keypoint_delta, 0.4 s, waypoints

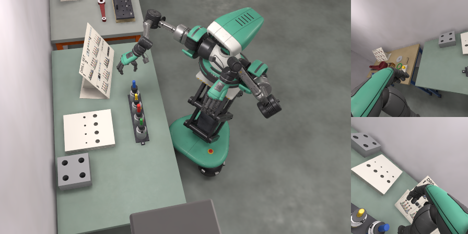R -158 1525 1237, 0 100 1, -97 0 -26, 60, tips 15 9 125, 24 84 125, 6 84 125, -10 40 66, -21 40 59. L 267 1294 885, 0 100 0, 61 0 79, 96, tips 15 12 123, 21 -106 124, 4 -106 125, -13 -107 122, -28 -104 102. Base. Camera 1834, 7 85 52, 100 -8 0

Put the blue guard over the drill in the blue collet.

done
